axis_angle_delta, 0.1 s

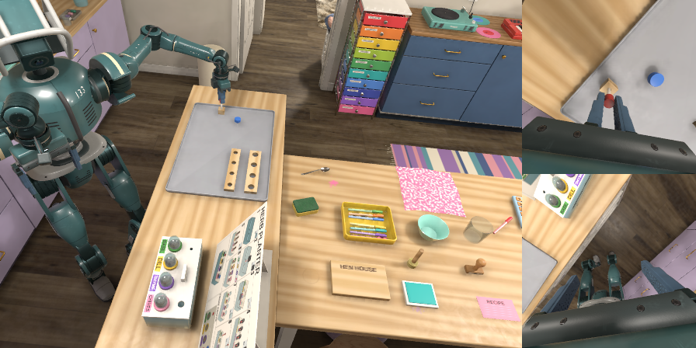R 383 -165 378, 0 0 -100, 0 -100 0, 110. L 129 673 83, 1 0 -100, 92 -38 1, 18. Base. Camera 1154 -319 1084, -41 55 -72, 75 66 7

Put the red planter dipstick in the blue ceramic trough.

right position: 0.0 0.0 0.0
left position: 0.0 0.0 0.0; gripper: 1.5
base: 0.0 0.0 0.0
